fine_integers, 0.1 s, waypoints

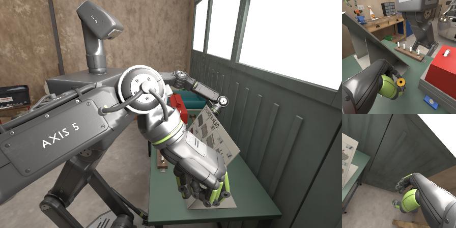R 413 -325 1135, -1 0 -100, 100 1 -1, 25, tips 15 27 124, 24 67 126, 6 67 125, -10 40 66, -21 39 60. L 394 361 909, -49 10 -87, 25 97 -3, 12, tips 15 -26 124, 15 -61 125, 7 -44 66, -9 -40 58, -21 -39 53. Base. Camera 400 -566 1403, -16 90 -40, 98 19 3
41279,-32525,113542,-22132,-22257,98,2469,1466,2698,12422,2415,6676,12559,610,6657,12542,-994,3993,6586,-2122,3885,5956,39444,36081,90923,-3395,-25990,-438,1196,1527,-2565,12422,1539,-6108,12541,686,-4413,6631,-944,-4019,5835,-2112,-3949,5314,0,0,0

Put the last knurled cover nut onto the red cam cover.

41186,-32504,113587,-22077,-22325,92,2486,1463,2707,12422,2421,6712,12561,606,6708,12545,-1000,3988,6571,-2092,3880,5963,39423,37087,91915,-3351,-26034,-383,0,1593,-4104,12040,1743,-4631,12042,683,-4409,6442,-953,-4030,5762,-2118,-4062,5178,-2,13,1
